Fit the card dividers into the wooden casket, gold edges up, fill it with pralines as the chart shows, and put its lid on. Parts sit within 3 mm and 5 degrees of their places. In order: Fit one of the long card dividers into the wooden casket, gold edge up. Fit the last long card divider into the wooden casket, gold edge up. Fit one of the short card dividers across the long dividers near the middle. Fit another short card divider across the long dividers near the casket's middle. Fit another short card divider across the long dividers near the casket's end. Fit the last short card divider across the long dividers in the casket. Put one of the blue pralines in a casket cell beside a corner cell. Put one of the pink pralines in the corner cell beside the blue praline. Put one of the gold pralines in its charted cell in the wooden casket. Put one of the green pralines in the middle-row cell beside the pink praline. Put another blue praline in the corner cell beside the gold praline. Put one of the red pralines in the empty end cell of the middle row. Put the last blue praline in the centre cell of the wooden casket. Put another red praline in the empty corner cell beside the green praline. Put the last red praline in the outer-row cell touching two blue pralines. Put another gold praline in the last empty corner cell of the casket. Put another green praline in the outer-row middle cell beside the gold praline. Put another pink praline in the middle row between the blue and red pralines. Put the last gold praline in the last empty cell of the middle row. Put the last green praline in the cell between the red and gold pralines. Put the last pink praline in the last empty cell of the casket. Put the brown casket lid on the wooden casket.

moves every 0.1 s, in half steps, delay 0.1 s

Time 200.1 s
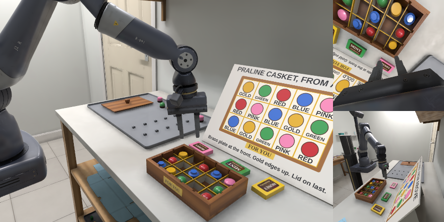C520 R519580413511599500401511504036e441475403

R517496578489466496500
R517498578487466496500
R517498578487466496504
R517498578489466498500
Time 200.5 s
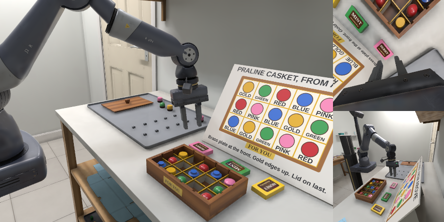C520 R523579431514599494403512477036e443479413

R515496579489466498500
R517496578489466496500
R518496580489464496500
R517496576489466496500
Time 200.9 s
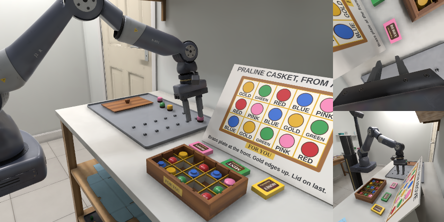C520 R527579448518598490413511452040e445485423

R517496578489466496504
R517498578489466496500
R517498578487466496500
R518496580487464496500
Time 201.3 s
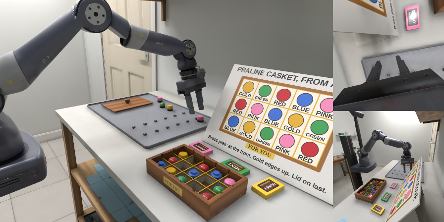C520 R531579465523596486429507430044e447493433

R517496576489464498500
R515496566489466498500
R513500555489468496503
R512514540493480497500
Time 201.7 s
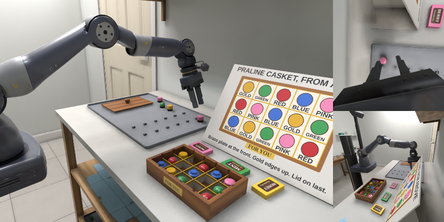C520 R534578481529595484450501414045e449504442

R511528526
R506522511
hold
hold
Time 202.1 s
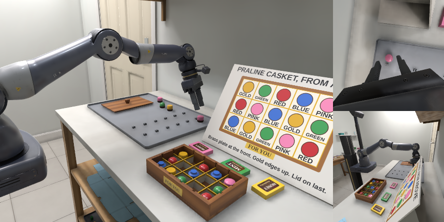C520 R536583486530594484455499411047e451514447

R500498498
hold
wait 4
R506524497500500500490
R509550496
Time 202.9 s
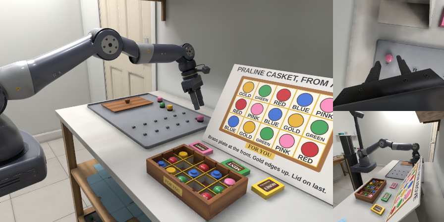C520 R537583486530594485455500411045e451514447

R509554494
R507538495
R503520495
hold
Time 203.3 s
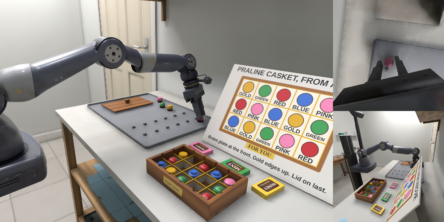C520 R539593485530594484455500411037e453520447

hold
R500498500502500498488
hold
R498498498500500500500
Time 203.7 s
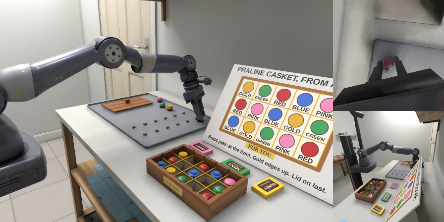C520 R539593486531594485455501411030e453520447

hold
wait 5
R499498496
hold
hold
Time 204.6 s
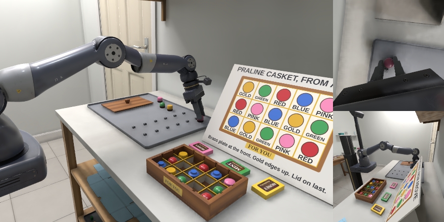C520 R539593485531594485455500411028e453520447

hold
R497466493
R495438483
R487440452
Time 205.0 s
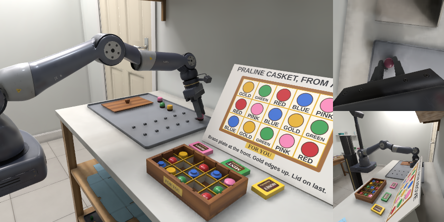C520 R538589484531594485455500411028e452518446

R478462417
R472476399
R470488396
R472492396
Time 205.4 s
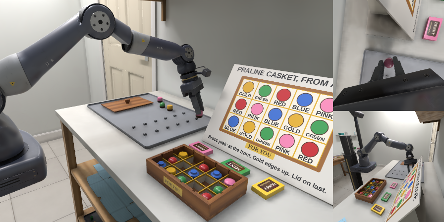C520 R534582467531594485455501411028e448498437

R472492396
R471492394
R472492396
R472490397
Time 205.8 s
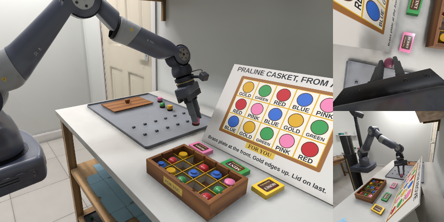C520 R528580444531594485455501411028e443483425

R470490396
R470492396498498500500
R472492396
R471492394
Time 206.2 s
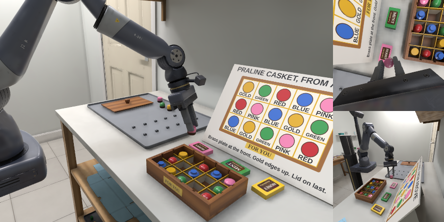C520 R521579421531594485456500410028e438474413

R471492394
R472490396
R473494401
R477512425
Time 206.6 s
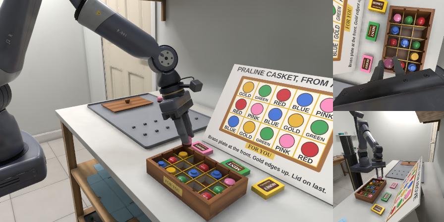C520 R515577398531594485456501410028e433469402

R485526452
R493520475
R498506492
hold
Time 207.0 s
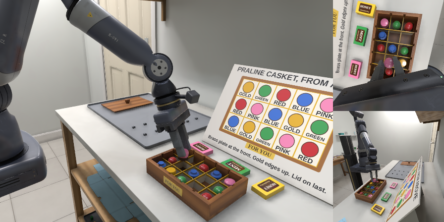C520 R513581389531594485456500410028e432468397

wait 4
R500498502
hold
hold
hold
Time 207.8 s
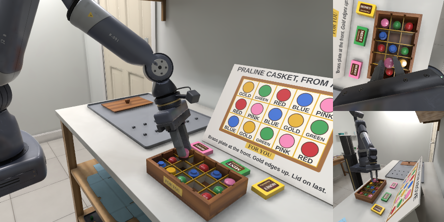C520 R513581390531594485455500410028e433468397

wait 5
R498518498
R497536496
R499542496
R500534498500502500510
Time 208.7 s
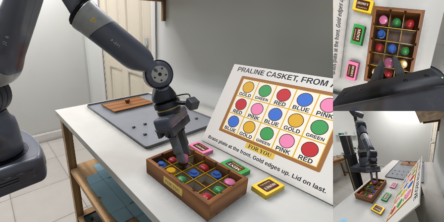C520 R513586389531594485455500410028e435470397

R498520500
hold
hold
hold
R500500500500500500492
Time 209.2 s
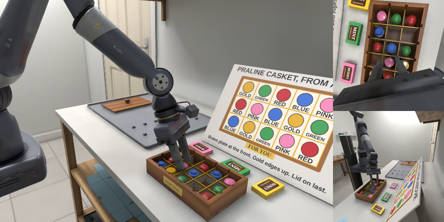C520 R513590389530594485455500411038e438472397

hold
hold
hold
hold
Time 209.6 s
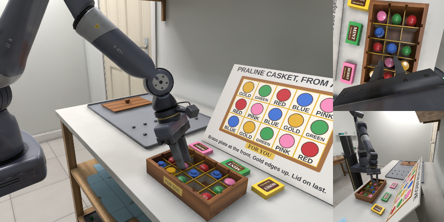C520 R513590389530594484455500411030e438472397

R499468504
R497440517500498500500
R495446550500494502503
R494470583501490504500
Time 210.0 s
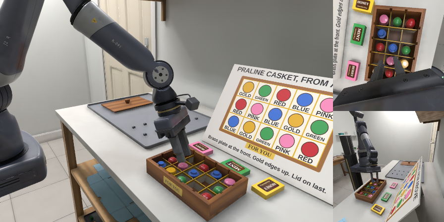C520 R513583391531594485455500411030e434469398

R493486601501488504500
R492494605501488504500
R492498607503488504500
R492498607503488504503
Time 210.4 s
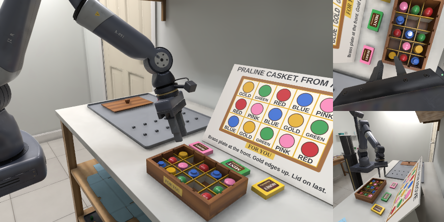C520 R512579411529595487463499407033e432468406

R492496605501488504500
R492496605501488504500
R492498605503488506500
R492498605503486506503
